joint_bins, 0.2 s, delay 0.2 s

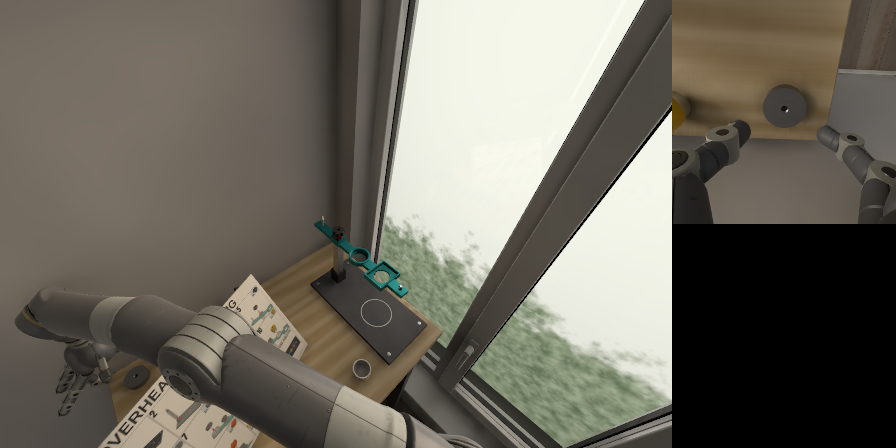R joints -69 69 14 40 -39 82 -80, 291 739 77, 4 4 -100, -70 72 0, 69, tips 0 -47 176, 30 125 157, 0 45 178, -30 125 157. Torso joints 733. Base. Camera 25 163 831, 76 5 -65, 7 -100 0

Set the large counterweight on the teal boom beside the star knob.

128 130 129 132 129 120 131 116 128 128 128 128 128 128 128 128 128 128 128 128 128 128 128 128
